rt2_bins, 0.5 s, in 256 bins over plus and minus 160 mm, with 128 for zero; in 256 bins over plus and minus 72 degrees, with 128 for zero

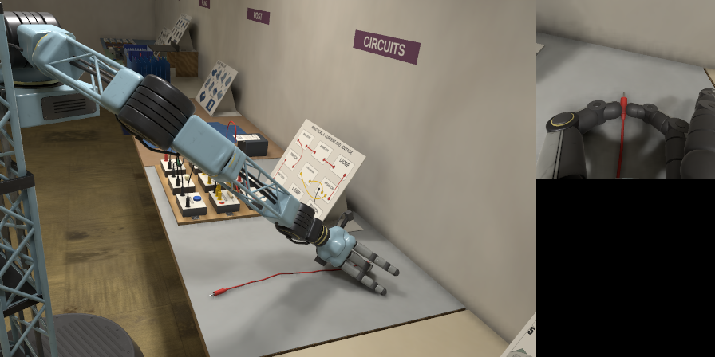R 600 -750 10, 69 -44 -58, -44 -89 15, 4, tips 0 -18 158, 30 119 162, 0 10 160, -30 122 160. Base. Camera -431 -1201 712, 72 58 -39, 65 -75 8

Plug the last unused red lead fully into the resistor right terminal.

0 128 128 128 128 128 128 255 128 131 127 128 119 135 128 125 125 128 124 131 128 128 128
